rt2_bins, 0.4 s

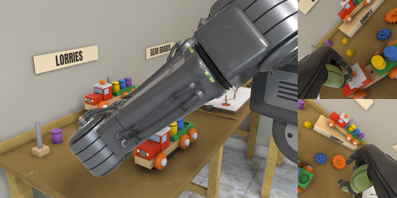R 464 -106 1013, -1 0 -100, 97 24 -1, 26, tips 15 18 124, 15 76 126, 6 43 74, -10 41 66, -21 39 60. L 377 103 932, 1 -1 -100, -98 -17 -1, 0, tips 15 -38 124, 16 -54 125, 6 -44 74, -10 -40 66, -21 -39 59. Base. Camera -146 585 1244, 72 -61 -34, -65 -76 1

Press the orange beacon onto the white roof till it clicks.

0 128 128 128 128 128 128 185 128 128 128 128 128 128 128 128 128 128 128 128 128 128 128 127 128 123 128 128 128 255 128 127 128 127 127 129 128 128 128 128 128 128 128 128 128 128 128 128
